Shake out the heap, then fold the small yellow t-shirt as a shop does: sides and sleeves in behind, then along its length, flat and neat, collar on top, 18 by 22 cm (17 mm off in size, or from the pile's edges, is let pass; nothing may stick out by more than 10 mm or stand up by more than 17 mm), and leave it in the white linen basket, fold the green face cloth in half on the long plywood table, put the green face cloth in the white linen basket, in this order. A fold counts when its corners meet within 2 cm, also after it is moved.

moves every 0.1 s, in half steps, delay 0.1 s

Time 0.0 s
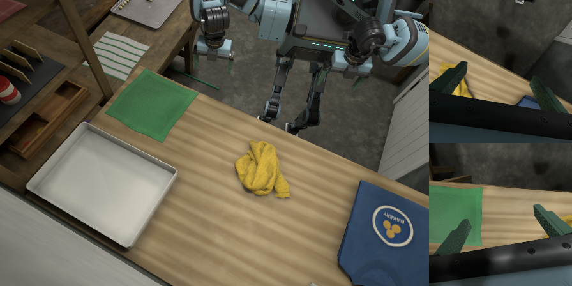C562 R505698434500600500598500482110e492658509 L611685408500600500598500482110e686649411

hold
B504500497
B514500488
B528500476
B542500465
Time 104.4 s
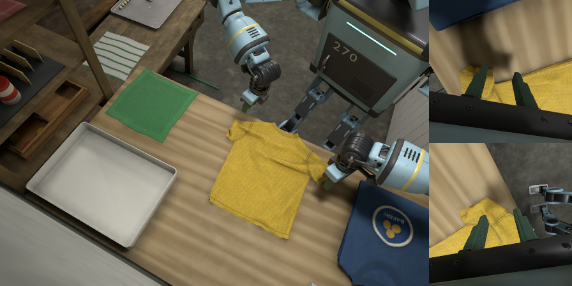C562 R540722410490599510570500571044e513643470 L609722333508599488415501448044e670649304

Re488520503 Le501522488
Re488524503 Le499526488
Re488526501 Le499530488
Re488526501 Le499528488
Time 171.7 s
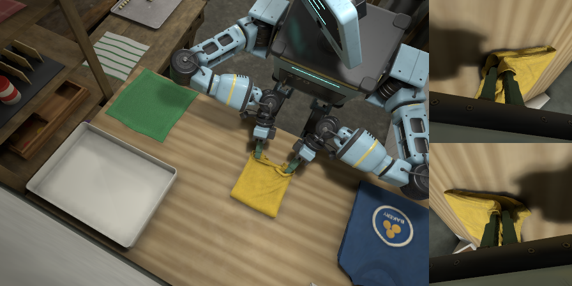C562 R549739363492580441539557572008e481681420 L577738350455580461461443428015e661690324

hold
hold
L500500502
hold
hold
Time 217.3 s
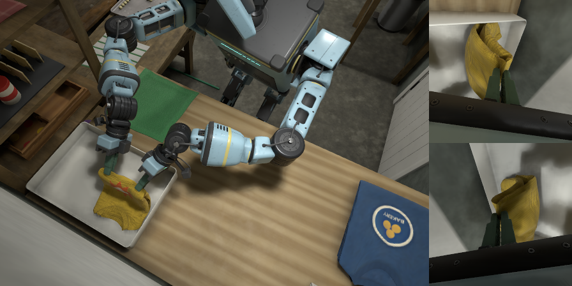C562 R421711335472568433533573560005e426675449 L449710322442566452468427440005e558682346

R485464477484500507500e502492500 L487464479484500507500
R485464477486500507500e506488492 L487466477484498507500
R487464477486498507500e506488492 L485466477486498507500
R487466477486498507500e506494492 L485464477486500509500
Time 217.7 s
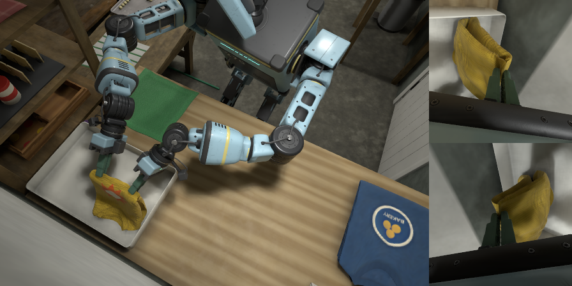C562 R418703330469559426528580552005e427673448 L446703317439557445472420448005e557679347

R487466475486500507500 L485464475486500509500
R487466475486498505500 L487466475488500507500
R485464475486498505500 L487464475488500507500
R485468475486498507500 L485468477486500507500
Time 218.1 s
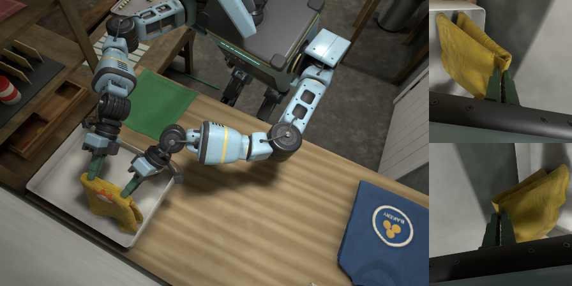C562 R415695325468550420524586545004e429672446 L443695312436549440476414455005e555677348

R489474474486500507500 L485474477486500507500
R489480476488500505500 L487482477490500506500
R487484479490500504500 L489486476492500504500
R489486478492500504500 L489488478492500504500
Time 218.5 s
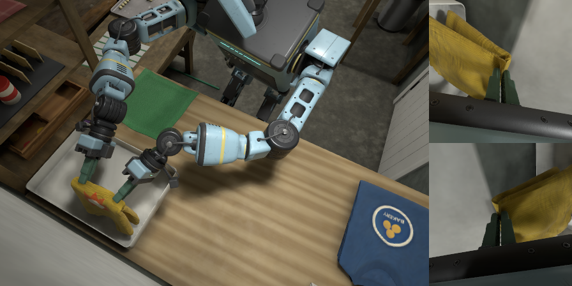C562 R412690320466542416520591537004e431672443 L440690307434541437480410462005e553676349

R491488478492500504500 L489488480492500504500
R489492480492500504500 L491492480492500504500
R489496480492500504500 L491496480492500504500
R489500480 L489502482494500502500
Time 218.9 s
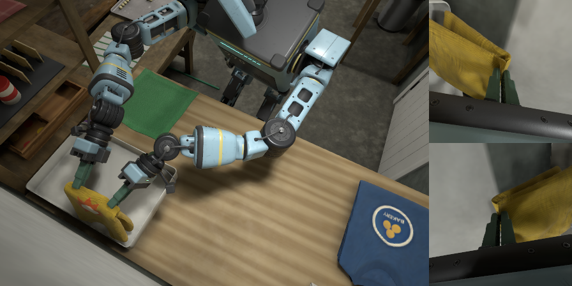C562 R410689316465537414517593532004e433673440 L438688302433535435483407468005e550676351

R489502478496500502500 L489504480496500502500
R489508478 L489508480
R489512480496500502500 L491512480498500502500
R493512484 L491514486496500502500
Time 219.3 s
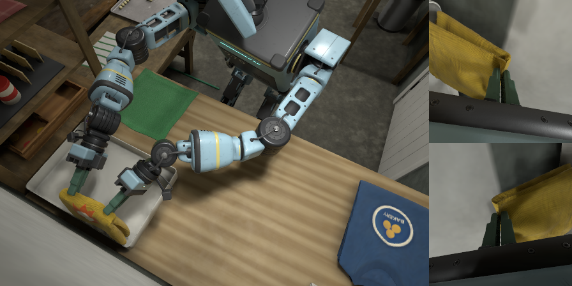C562 R408690311464534413516594530004e438675436 L435689298432533434484406470005e547678353

R496512490496500502500 L496514490
R496510494 L498512494
R498512496 L498510496
R500512498 L498510500
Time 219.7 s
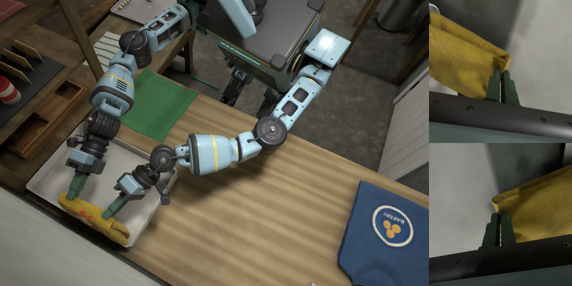C562 R406692309464532412515595528004e440677433 L434692296432531434485405471005e546679354

R500512500 L500512500
R500510504502500498500 L502512502
R502512506 L504512506502500498500
R504512510502500498500 L504512510
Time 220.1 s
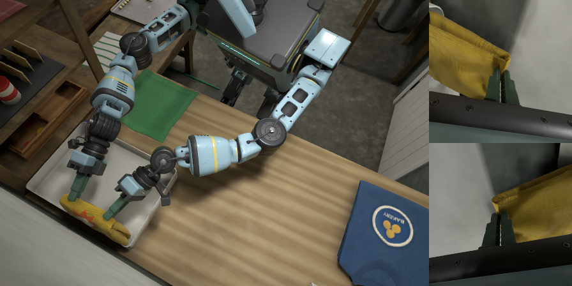C562 R406695310464533413516594529004e440678433 L435694296432532434484406471005e546681354

R507512514 L507512514502500498500e512498491
R509512516504500500500 L509514516502500500500
R509516518504500500500e481498517 L511514516504500500500
R511516518504500498500 L509516518506500498500
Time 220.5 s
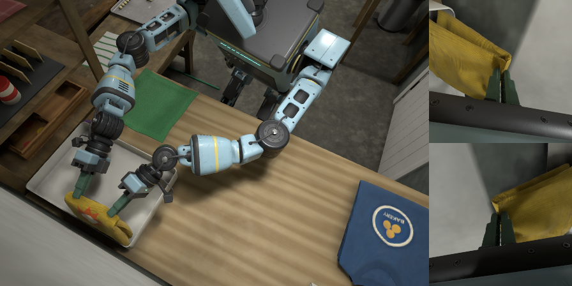C562 R408698312464535413517594531004e437679436 L436697300433534434483406469005e548681352

R511520522506500496500 L511518518506500496500
R511520522508500496500 L511520522506500496500
R511522522508500496500 L511522522506500496500
R511520520508500496500 L511520520508500496500
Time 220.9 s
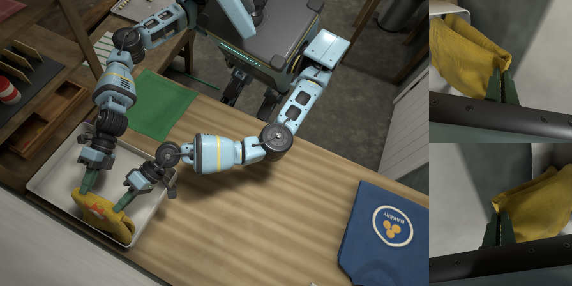C562 R411702317465540415519592535004e433679440 L438701304434538436481408465005e551683350

R509518518506500498500 L509516516
R504510510504500498500 L504508510504500498500
R500504504
L500498500
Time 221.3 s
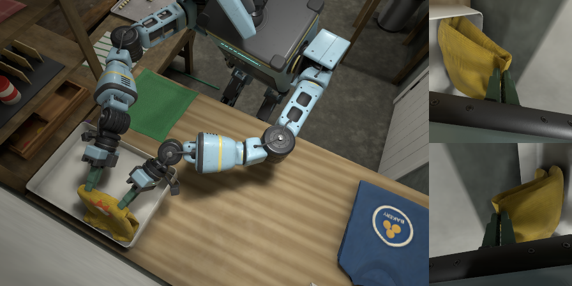C562 R412705320466544417521590538004e431680442 L440704307435542437479410462005e552684349

hold
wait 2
L500498500
L500498502
hold
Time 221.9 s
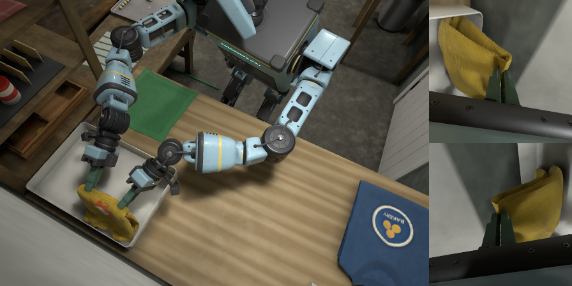C562 R412705320466544417521590538004e431679443 L440704307435542437479410461005e552683349

hold
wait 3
R506504510504500498500 L506504510504500500500
R511510522508500498500 L513508521506500498500
R515514529508500496500 L515512527508500496500
